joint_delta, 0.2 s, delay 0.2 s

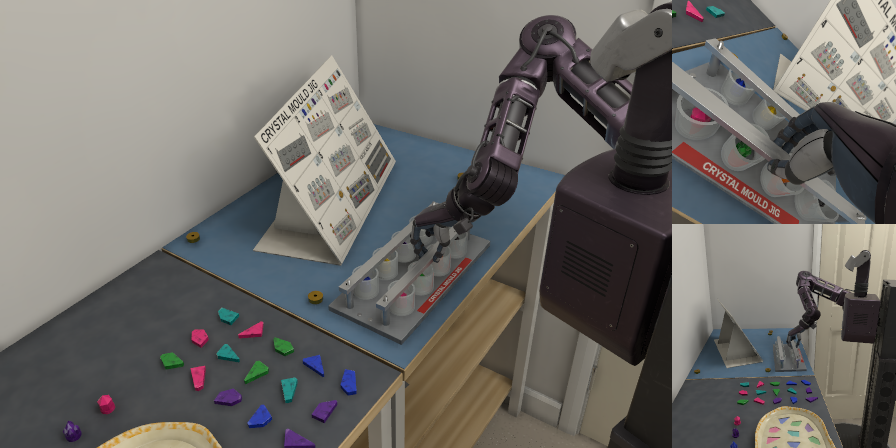R joints 114 13 -120 137 49 -70 121, 368 41 66, 0 2 -100, 96 28 1, 13, tips 13 27 104, 19 52 105, 5 52 105, -9 36 47, -18 35 43. Torso joints 615. Base. Camera -277 675 759, 68 -46 -57, -59 -80 -6

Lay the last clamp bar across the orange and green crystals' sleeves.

R499504499500501505498507t500495500i500505500m500504500r500499500l500500500
